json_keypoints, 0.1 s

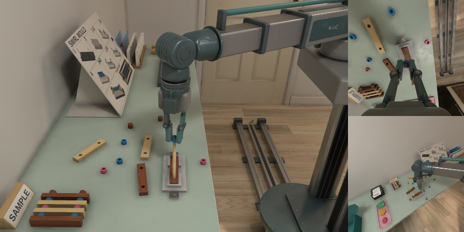R 645 409 100, 0 0 -100, -97 26 0, 15. Camera 649 1088 554, 0 -86 -50, -100 0 1
{"arm": {"points": [645.3, 408.8, 219.6, 662.1, 404.6, 99.6, 628.4, 413.7, 99.6]}}

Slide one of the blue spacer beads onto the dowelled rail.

{"arm": {"points": [645.3, 408.8, 180.6, 654.9, 406.6, 60.6, 635.6, 411.8, 60.6]}}
